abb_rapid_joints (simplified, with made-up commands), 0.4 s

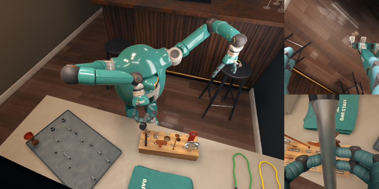R joints 129 65 -94 133 -100 75 30, 423 -111 272, 62 0 -78, -29 -93 -22, 17, tips 0 -22 130, 12 12 131, -12 12 131. L joints 68 126 -45 112 -58 100 -77, 259 479 309, 0 0 -100, 0 -100 0, 126, tips 0 75 145, 12 -74 147, -12 -74 147. Torso joints 484. Base. Camera 876 -268 1048, -62 20 -76, 31 95 -1
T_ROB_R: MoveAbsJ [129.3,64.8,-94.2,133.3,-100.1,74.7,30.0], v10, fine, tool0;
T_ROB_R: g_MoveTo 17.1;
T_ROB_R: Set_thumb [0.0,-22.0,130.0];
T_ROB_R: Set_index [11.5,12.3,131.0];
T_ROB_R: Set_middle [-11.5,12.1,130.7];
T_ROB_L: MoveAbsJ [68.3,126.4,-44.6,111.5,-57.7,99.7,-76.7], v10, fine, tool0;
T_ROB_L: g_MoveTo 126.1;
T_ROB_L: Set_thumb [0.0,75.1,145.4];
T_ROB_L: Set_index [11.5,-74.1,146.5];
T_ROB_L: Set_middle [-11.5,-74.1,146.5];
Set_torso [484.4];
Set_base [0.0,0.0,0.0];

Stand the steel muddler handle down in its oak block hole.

T_ROB_R: MoveAbsJ [132.3,37.5,-99.3,129.7,-124.2,87.7,45.5], v300, fine, tool0;
T_ROB_R: g_MoveTo 2.2;
T_ROB_R: Set_thumb [0.0,-11.8,125.3];
T_ROB_R: Set_index [11.5,3.4,126.6];
T_ROB_R: Set_middle [-11.5,3.3,126.6];
T_ROB_L: MoveAbsJ [68.3,126.4,-44.7,111.5,-57.6,99.6,-76.7], v10, fine, tool0;
Set_base [0.0,0.1,0.0];
